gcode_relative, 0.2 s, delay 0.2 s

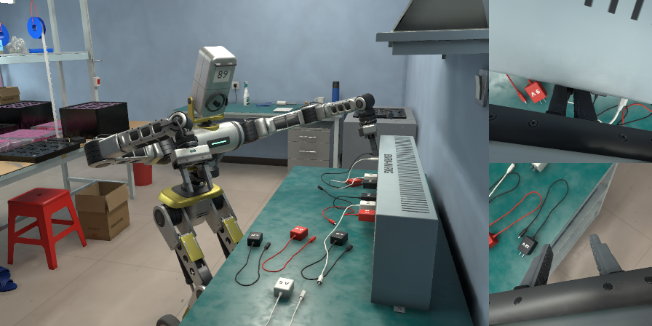R 449 -351 205, 53 -11 -84, -20 -98 0, 54. L 543 461 173, 21 12 -97, 50 -87 0, 11. Base. Camera 1405 -1051 605, -71 65 -27, 68 73 -3

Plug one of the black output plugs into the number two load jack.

T2 G91 G1 X0.6 Y0.8 Z0.1 A0.0 B0.0 C0.0 S0.0
